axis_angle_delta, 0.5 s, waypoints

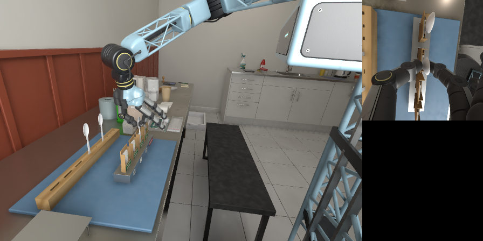R 637 -102 165, 0 -35 -94, -94 -31 11, 0, tips 0 -12 176, 30 112 167, 0 11 178, -30 111 168. Base. Camera 200 513 482, 34 -86 -37, -92 -39 7

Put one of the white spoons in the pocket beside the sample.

position: 0.0 0.0 0.2; gripper: 0.5; thumb: 0.0 -0.3 0.0; middle: 0.0 0.3 0.0; ring: 0.0 0.0 0.0
base: 0.0 0.0 0.0
